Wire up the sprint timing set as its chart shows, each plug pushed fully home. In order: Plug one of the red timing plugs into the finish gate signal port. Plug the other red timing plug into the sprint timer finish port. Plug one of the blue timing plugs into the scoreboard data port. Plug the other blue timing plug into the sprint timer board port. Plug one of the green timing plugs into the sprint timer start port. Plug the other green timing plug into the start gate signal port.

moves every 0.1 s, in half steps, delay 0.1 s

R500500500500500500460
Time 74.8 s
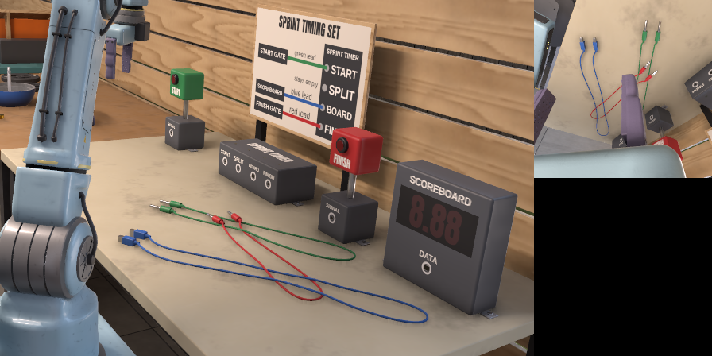C517 R429553602496600502516499599072e431507520

R504504500500496500460
R508510499500490498460
R518520496499480494466
R528532495499468492500
R537542493499460492500
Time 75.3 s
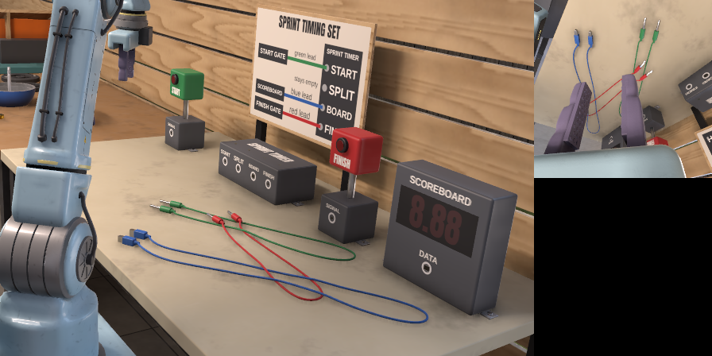C517 R432556602498600502505499600026e432507520

R539546493501454490500
R539546493503454490500
R539546493503454490500
R541546493503454490500
R539546493503454490500
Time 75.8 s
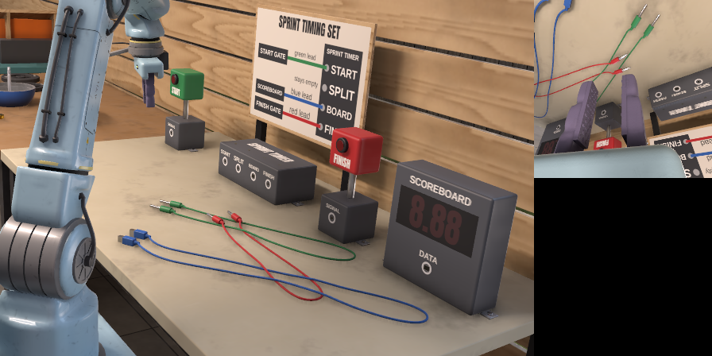C517 R441568600506600504467499594026e435506518

R539546493505454491500
R542546495505452491500
R540544495507452491500
R538546495507454493500
R537546493509454493500
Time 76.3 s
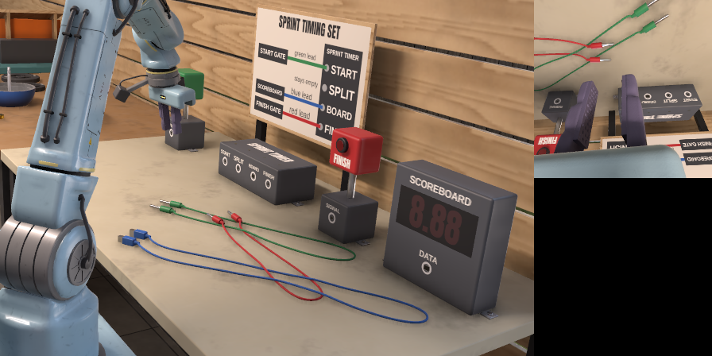C517 R453582599511599513426499567026e439505516

R540548495509454493500
R538546495509454495500
R540546495510454497500
R537544493510454497500
R537546493510454497500
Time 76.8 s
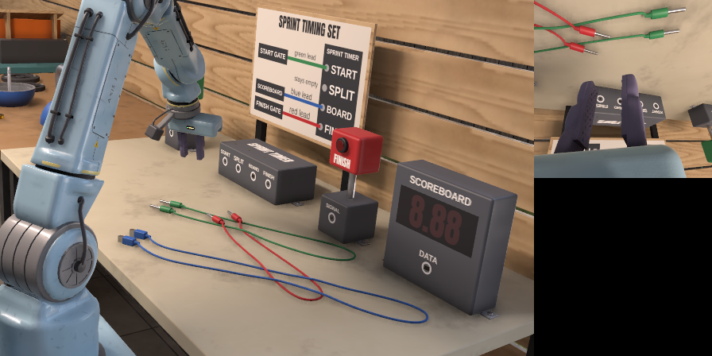C517 R464595598507596526404499528026e446506514

R536548496510454499500
R536546496512452499500
R537546493512452501500
R535546494510454501500
R535546494510454503500
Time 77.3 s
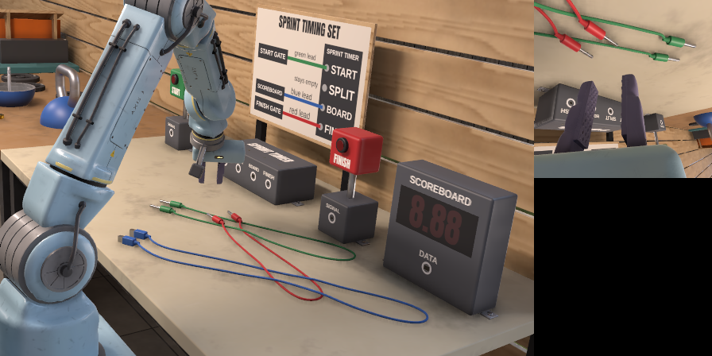C517 R474608596494593536401500484026e462511514

R535548494510452503500
R535546492511454505500
R530542494509458505500
R524532495506468503500
R518522496504478503500
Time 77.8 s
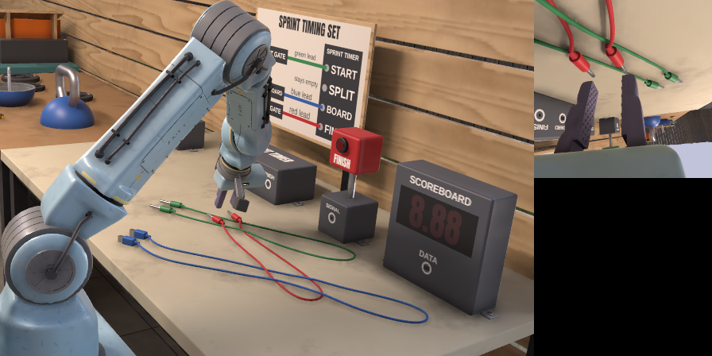C517 R483620595475589537416500445026e487524511

R510512497502488502500
hold
hold
R500500500500500500500
hold
R495502505
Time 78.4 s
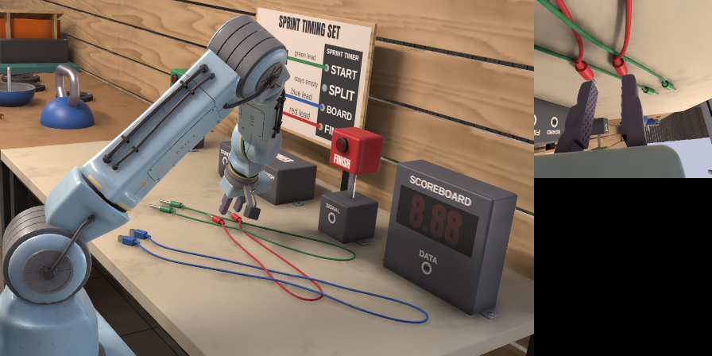C517 R485622594472589537421500439026e494528510

R489506511500498500500
R482512520
R475518527500498500500
R477522523
R488526514
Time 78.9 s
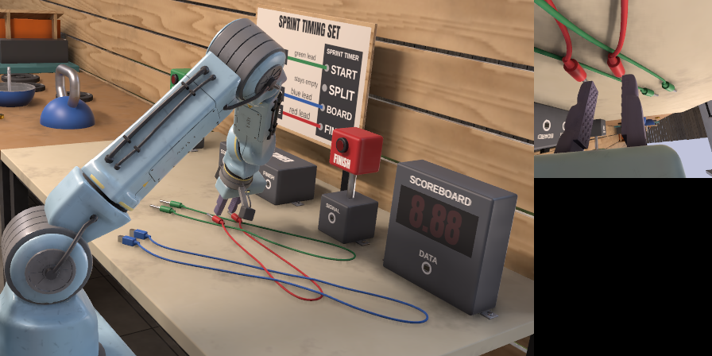C517 R481624598471589536422500437026e493530514

R497524506
R500518504
R502510502
hold
hold
